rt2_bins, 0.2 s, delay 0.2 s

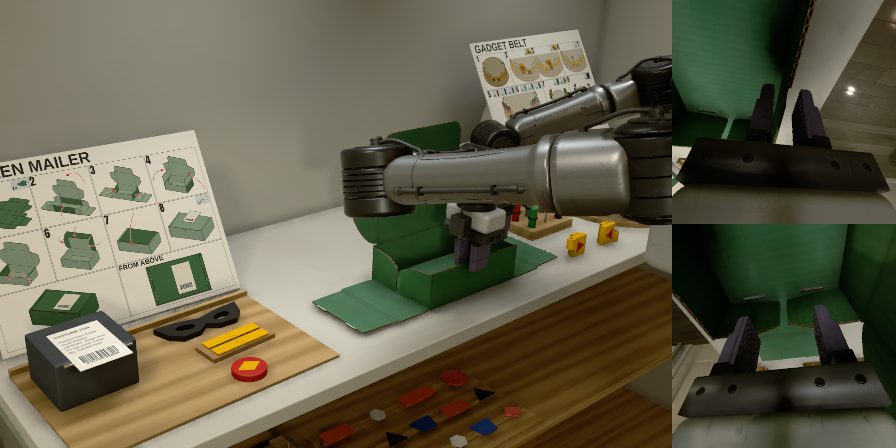R 552 -117 78, 1 0 -100, 100 2 1, 58. L 477 6 74, 0 0 -100, -100 0 0, 22. Base. Camera -373 1031 673, 71 -59 -38, -63 -77 2

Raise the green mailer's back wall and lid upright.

0 128 128 128 128 128 128 93 136 166 138 127 129 180 255 128 128 128
